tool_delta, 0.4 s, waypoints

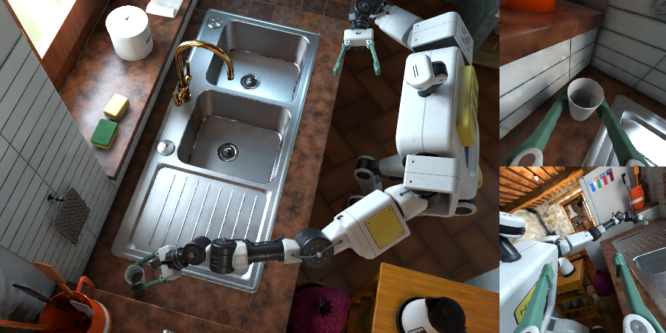R 419 1247 959, -13 7 -99, -95 27 15, 124. L -302 1476 298, -82 53 -22, -26 0 97, 50. Camera 1539, 4 90 43, 100 -4 0

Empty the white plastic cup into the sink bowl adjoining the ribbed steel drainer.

R500500500 L522517464500500500498
